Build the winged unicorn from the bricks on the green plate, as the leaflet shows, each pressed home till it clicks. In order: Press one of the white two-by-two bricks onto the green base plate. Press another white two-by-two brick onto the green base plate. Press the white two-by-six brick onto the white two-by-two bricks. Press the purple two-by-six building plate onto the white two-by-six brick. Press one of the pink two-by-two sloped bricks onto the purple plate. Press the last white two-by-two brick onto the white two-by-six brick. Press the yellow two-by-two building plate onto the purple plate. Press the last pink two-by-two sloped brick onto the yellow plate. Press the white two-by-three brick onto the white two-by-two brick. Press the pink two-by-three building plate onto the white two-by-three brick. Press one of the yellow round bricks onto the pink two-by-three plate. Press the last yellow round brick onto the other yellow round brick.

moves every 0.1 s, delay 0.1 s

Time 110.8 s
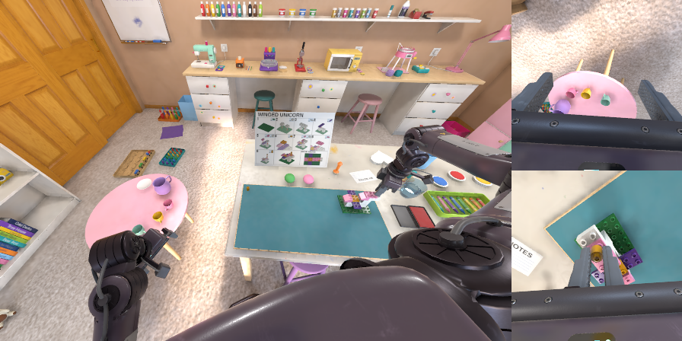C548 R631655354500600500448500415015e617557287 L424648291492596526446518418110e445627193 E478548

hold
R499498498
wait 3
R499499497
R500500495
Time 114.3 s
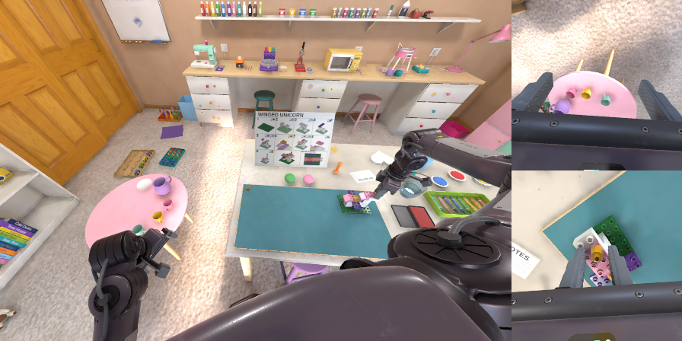C548 R631658353500600500448500415029e617557287 L424648291492596526446518418110e445627193 E478548

R499489498
R495483500
R486479501
R472482503501501501500
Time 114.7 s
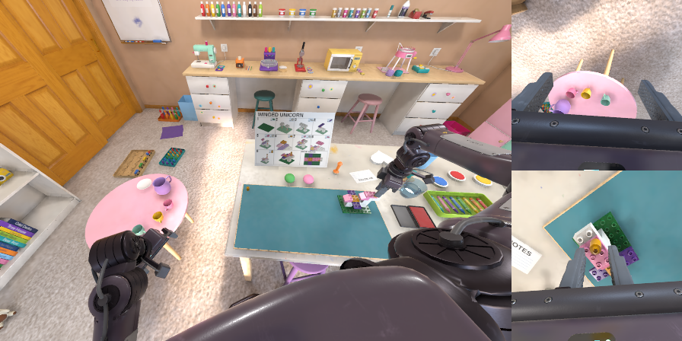C548 R628652353500600500448500415029e618554285 L424648291492596526446518418110e445627193 E478548

R456489506
R446496508501501501500
R440500510501502502500
R439502510501502502500
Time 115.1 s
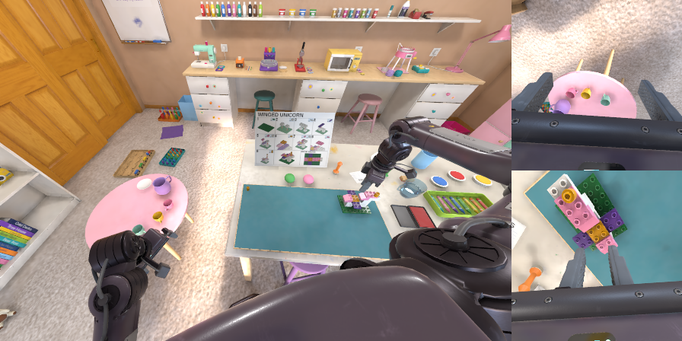C548 R610649356498600501446500416029e618554286 L424648291492596526446518418110e445627193 E478548

R439503510501502501500
R439505509501502501500e487512522
R439506509501501502500
R439505510501501502500
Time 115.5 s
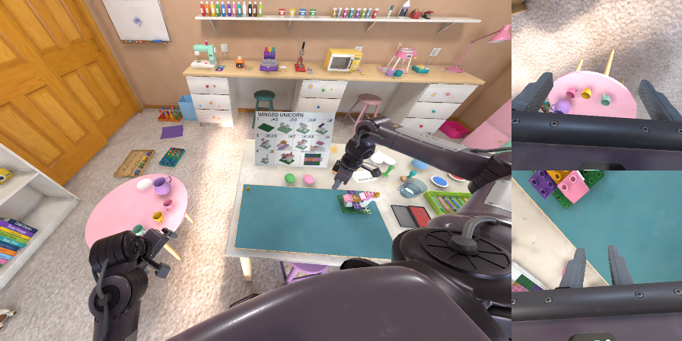C548 R583651361496600503444500417029e614560293 L424648291492596526446518418110e445627193 E478548

R439508509501502502500
R440508509
R440508509501501501500
R439508510501502502500
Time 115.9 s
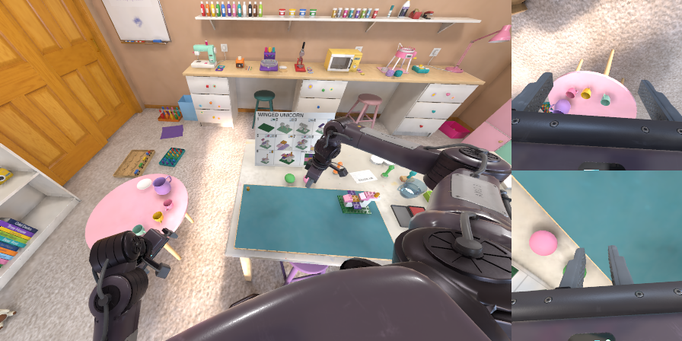C548 R557655365494600504442500419029e604567304 L424648290492596526446518418110e445627193 E478548

R440509510501502502500
R440510510502501501500
R440511509502501501500
R440511509501502501500e452511521
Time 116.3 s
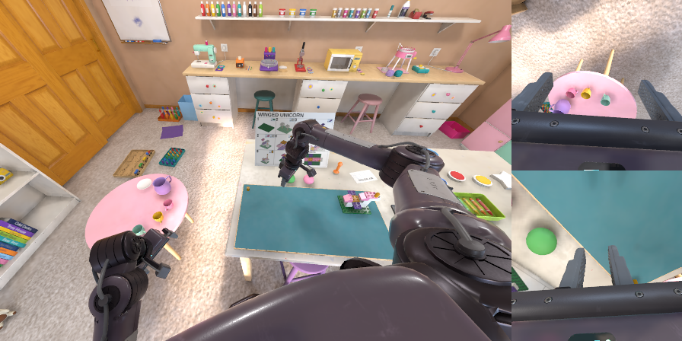C548 R530660370492600506440500420029e589575315 L424648290492596526446518418110e445627193 E478548

R441512509e449508518
R444512509501501501500
R449512507
R456511506501501501500
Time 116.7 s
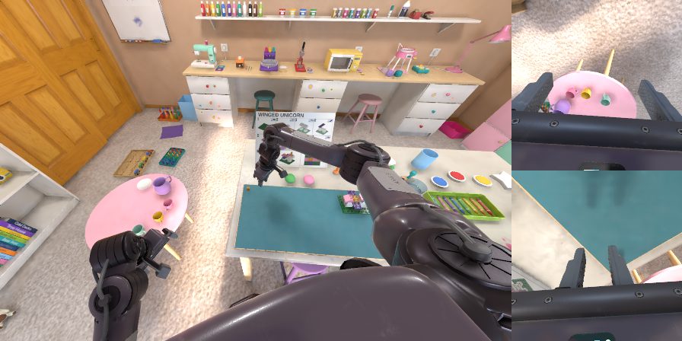C548 R505666375491599506438500421029e568579322 L425648290492596526446518418110e446627193 E478548

R465510505
R476507503
R485504502
R493502500
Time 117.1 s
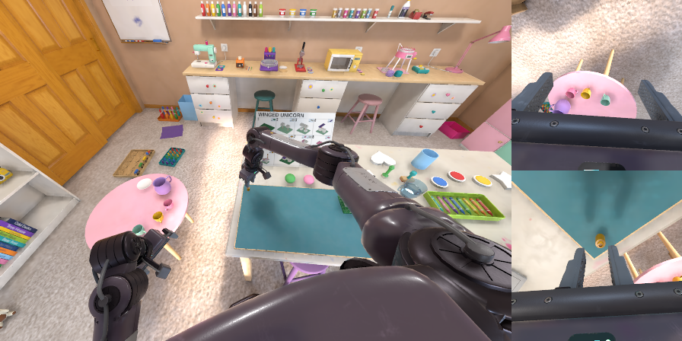C548 R491670377491599507438500422029e550581323 L425648290493596526446518418110e446627192 E478548

hold
hold
hold
R500499499
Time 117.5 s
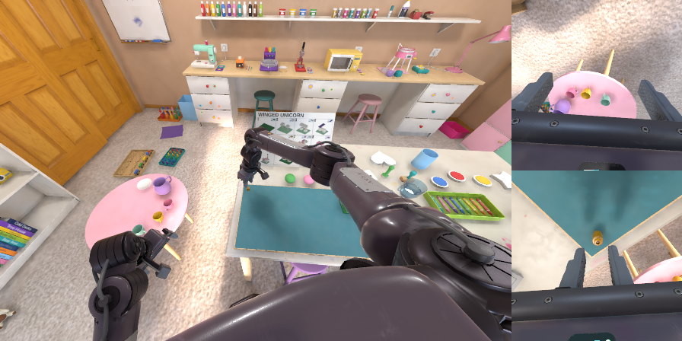C548 R490670377491599507438500422029e549581323 L425648290493596526446518418110e446627192 E478548

R500500499
R500505498
R500512496
R500518496
R501519498
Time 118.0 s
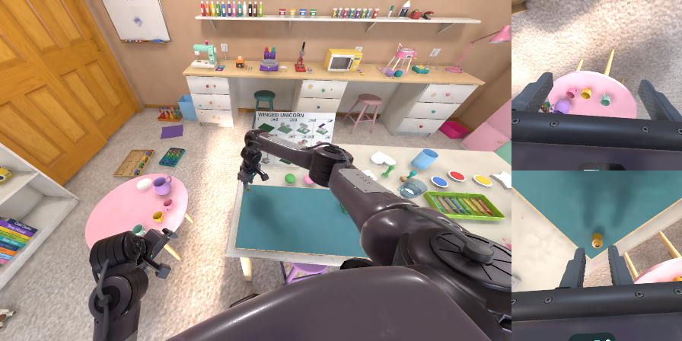C548 R490674377491599507438500422029e547583323 L425648290493596526446518418110e446627193 E478548

R501515498
R500508499501500500472
hold
hold
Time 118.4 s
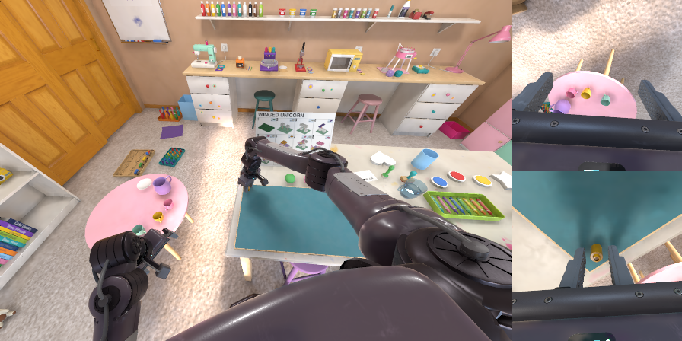C548 R490680376491599508438500422029e546585322 L425648290493596526446518418110e446627192 E478548

hold
hold
hold
R501498498
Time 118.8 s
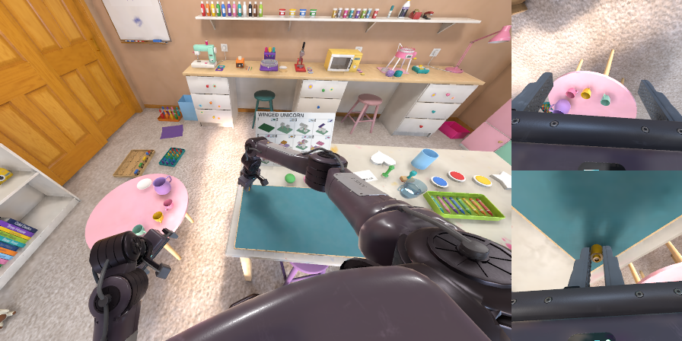C548 R490680377491599508438500422015e546585322 L425648290493596526446518418110e446627193 E478548

R501493498
R502486499
R506477498
R513470496500501500500
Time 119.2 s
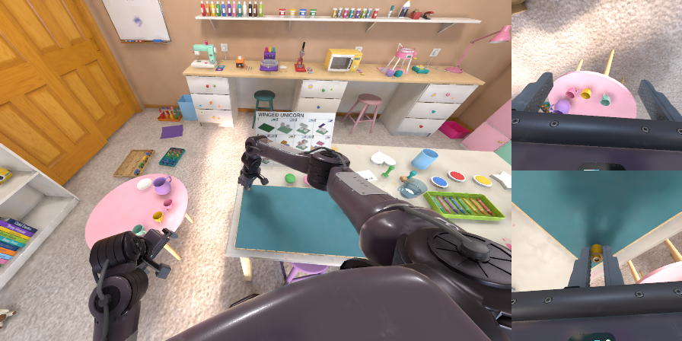C548 R491677376491599508438500422015e548584322 L425648290493596526446518418110e446627192 E478548

R527466494500502500500
R540466492499503500500
R551470490499505500500e551486495
R558474489500505500500e554479492
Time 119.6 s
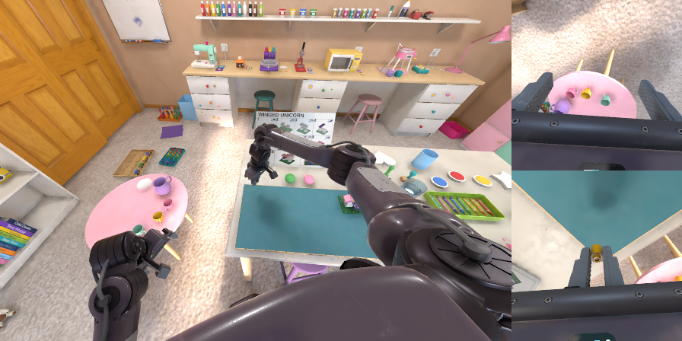C548 R504662374491599508435500424015e570578322 L425648290493596526446518418110e446627192 E478548

R562478488500505500500e554476487
R563481488499505500500e550476482
R563484487499505500500e546482477
R563485488500505500500e543484473
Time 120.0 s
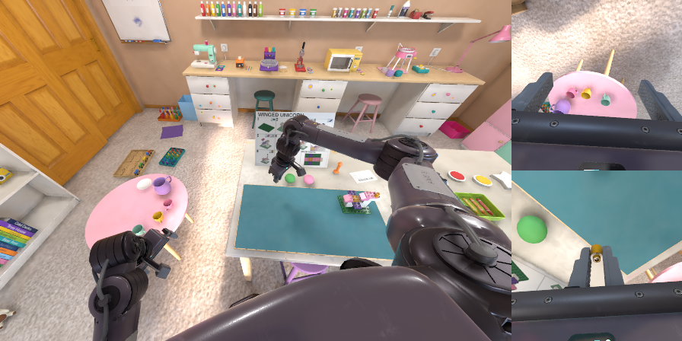C548 R528654370491599509430500429015e588570317 L425648290493596526446518418110e445627193 E478548

R563488488500506500500
R563489488500506500500
R564490487500505500500
R564491488500505500500
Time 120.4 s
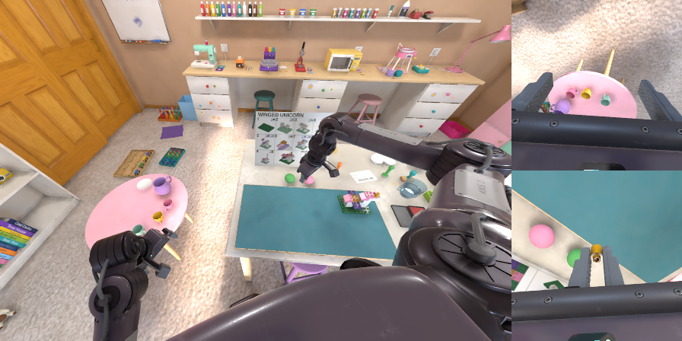C548 R556648365492599510424500435015e606563303 L424648290492596526446518418110e445627193 E478548

R564493488499506500500
R564494488499506499500
R565495488500505499500
R565497487501505500500
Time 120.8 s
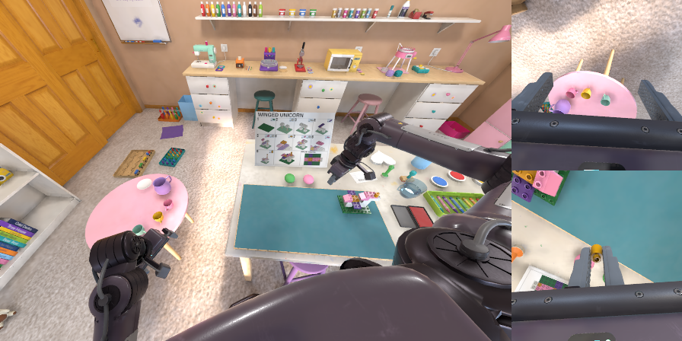C548 R584645361493599509419500442015e617556289 L424648291492596526446518418110e445627193 E478548

R564499487501506500500
R563500488500506500500
R557502489500505500500
R549505490500504499500
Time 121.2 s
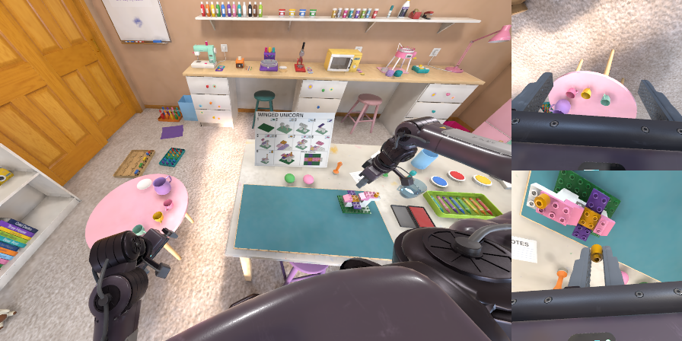C548 R612645356493599510414500449015e621551279 L424648291492596526446518418110e445627193 E478548

R538508493500503499500
R526510494500502500500
R512509496
R503506498
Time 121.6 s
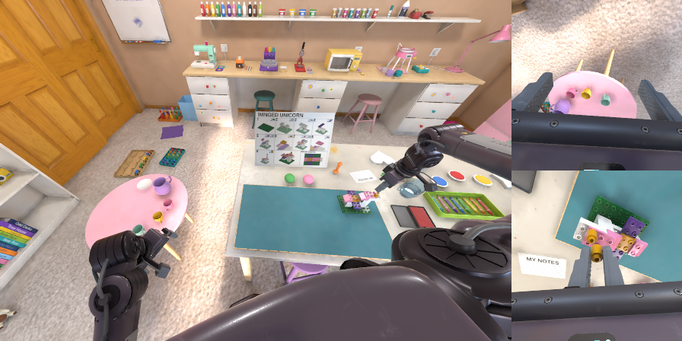C548 R631649353494599510412499453015e621550278 L424648291492596526446518418110e445627193 E478548

R499502499
hold
hold
R500500499
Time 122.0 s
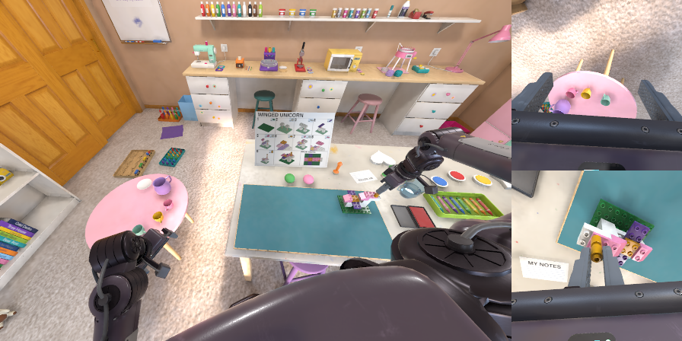C548 R631651353494599510412500453015e621550279 L424648291492596526446518418110e445627193 E478548

hold
R499501499
R499501499
R499501499
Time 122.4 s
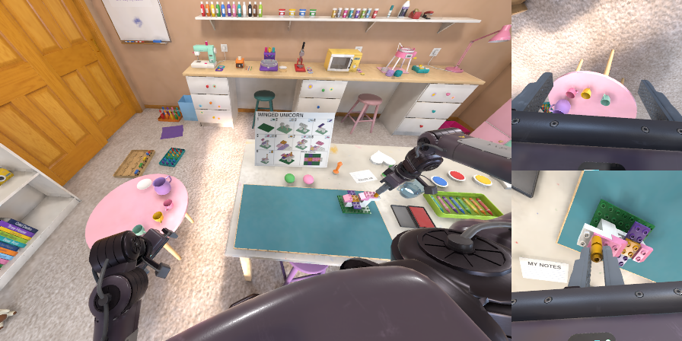C548 R631651353494599510412499453015e621550279 L424648291492596526446518418110e445627193 E478548

R500501499
hold
R499500498
hold
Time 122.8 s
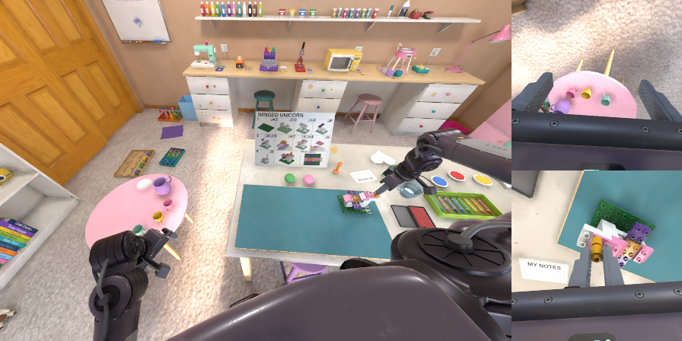C548 R631652353494599511412500453015e621551279 L424648291492596526446518418110e445627193 E478548

hold
R499501499
R499503499
R499504499
R499505499
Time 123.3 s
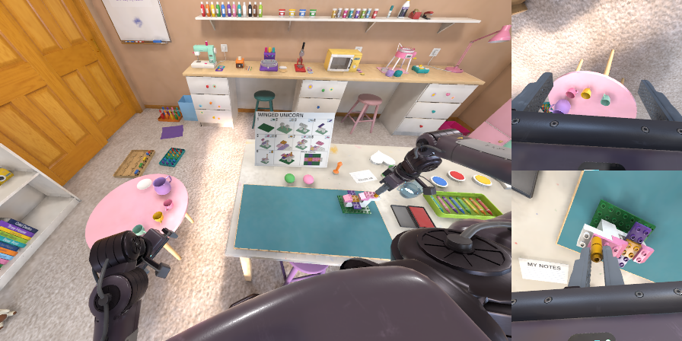C548 R631653353494599511412500453015e621551280 L424648291492596526446518418110e445627194 E478548

hold
hold
R499502498
R499500498
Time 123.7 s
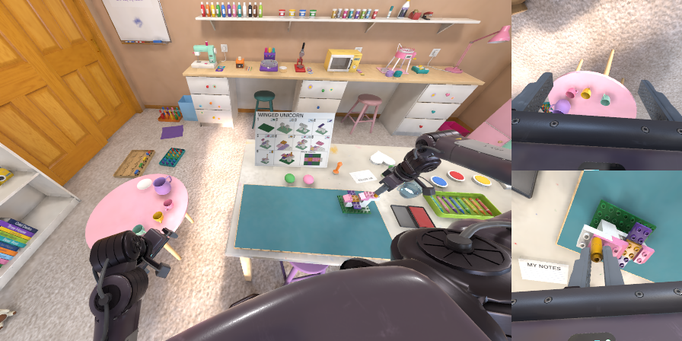C548 R631653353494599511412500453015e621551280 L424648291493596526446518418110e445627194 E478548

hold
hold
hold
R499500498500500500514
hold
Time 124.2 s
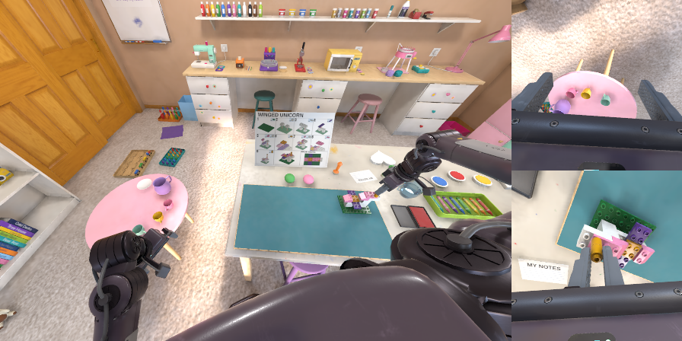C548 R631653353494599511412500453015e621551279 L424648291492596526446518418110e445627193 E478548

hold
R499499499
hold
hold
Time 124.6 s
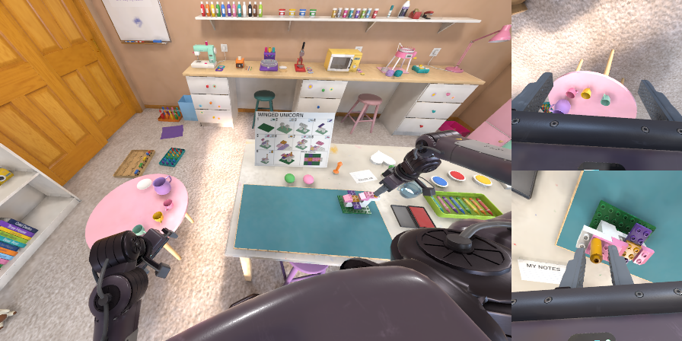C548 R631653353494599511412500453029e621551279 L424648291492596526446518418110e445627193 E478548

R500496499
R500491499
R499484499
R498477499
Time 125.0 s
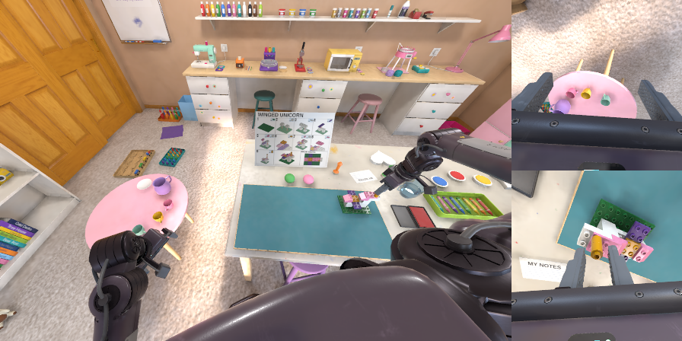C548 R631650353494599511412500453029e621550278 L424648291492596526446518418110e445627193 E478548

R494471503
R486469509
R481474513
R479483515
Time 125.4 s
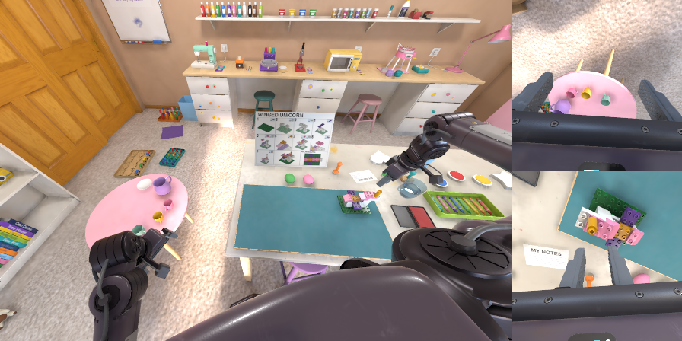C548 R627639356494599511412500453029e621549278 L424648291492596526446518418110e445627193 E478548

R482491513
R487495508
R493496504
hold
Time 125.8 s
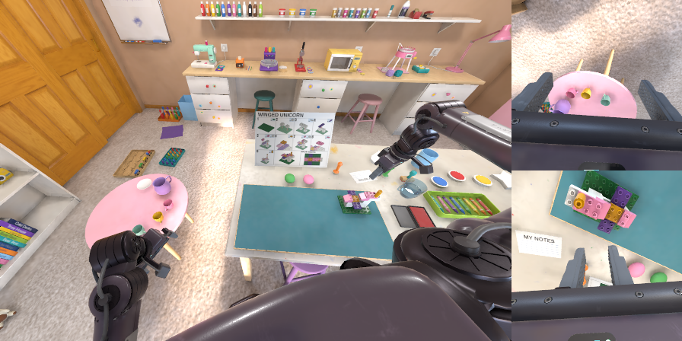C548 R620635361494599511412500453029e620551281 L424648291492596526446518418110e445627193 E478548

hold
hold
hold
R499499499
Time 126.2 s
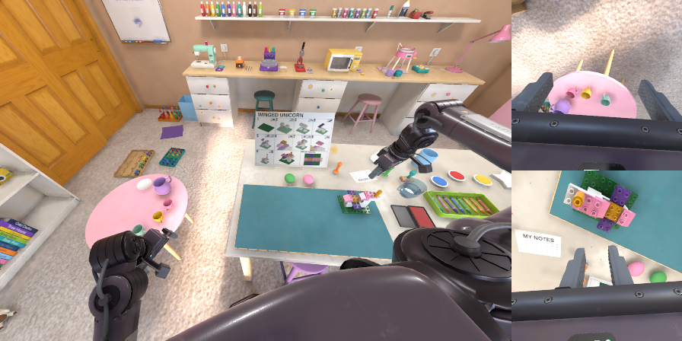C548 R620635361494599511412500453029e620551282 L424648291492596526446518418110e445627193 E478548

hold
hold
hold
hold
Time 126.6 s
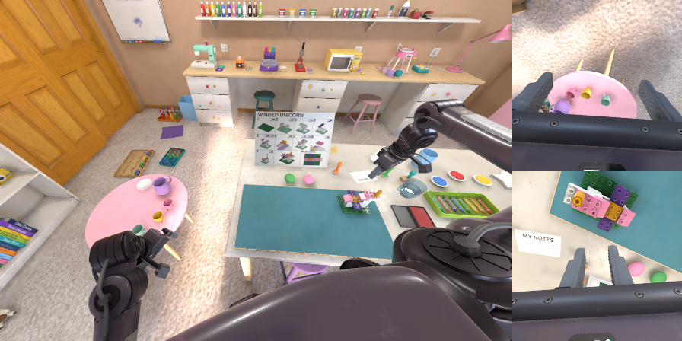C548 R620635361494599511412500453029e620551282 L424648291492596526446518418110e445627193 E478548

done
